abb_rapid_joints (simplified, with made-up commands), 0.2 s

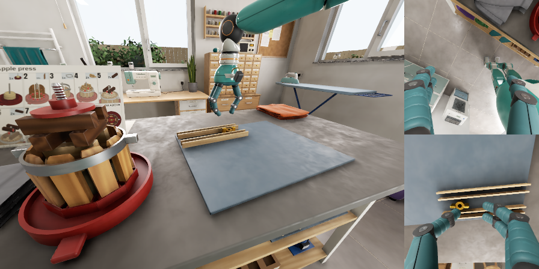R joints 85 83 -87 86 102 -74 -48, 475 -445 936, 0 1 -100, 40 91 1, 40, tips 0 -29 146, 12 28 147, -12 28 147. L joints 103 112 -63 120 -58 108 -52, 276 392 1180, 0 0 -100, 0 -100 0, 126, tips 0 75 145, 12 -74 147, -12 -74 147. Torso joints 484. Base. Head -42 26. Camera 176 -62 1071, 67 -61 -44, -67 -74 0
T_ROB_R: MoveAbsJ [84.8,83.5,-87.5,85.9,102.4,-74.4,-47.7], v10, fine, tool0;
T_ROB_R: g_MoveTo 39.6;
T_ROB_R: Set_thumb [0.0,-28.9,145.5];
T_ROB_R: Set_index [11.5,28.0,146.8];
T_ROB_R: Set_middle [-11.5,27.5,146.8];
T_ROB_L: MoveAbsJ [103.2,111.8,-63.4,119.8,-58.0,108.2,-52.4], v10, fine, tool0;
T_ROB_L: g_MoveTo 126.1;
T_ROB_L: Set_thumb [0.0,75.1,145.4];
T_ROB_L: Set_index [11.5,-74.0,146.6];
T_ROB_L: Set_middle [-11.5,-74.0,146.6];
Set_torso [483.8];
Set_base [0.0,0.0,0.0];
Set_head [-42.3,25.9];

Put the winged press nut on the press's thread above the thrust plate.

T_ROB_R: MoveAbsJ [81.9,83.9,-89.4,81.0,103.2,-70.9,-52.6], v300, fine, tool0;
T_ROB_R: g_MoveTo 40.3;
T_ROB_R: Set_thumb [0.0,-28.4,145.1];
T_ROB_R: Set_index [11.5,28.8,146.8];
T_ROB_R: Set_middle [-11.5,27.3,146.4];
T_ROB_L: MoveAbsJ [103.1,111.7,-63.5,119.8,-58.1,108.2,-52.4], v10, fine, tool0;
Set_base [0.0,0.1,0.0];
Set_head [-42.2,25.9];
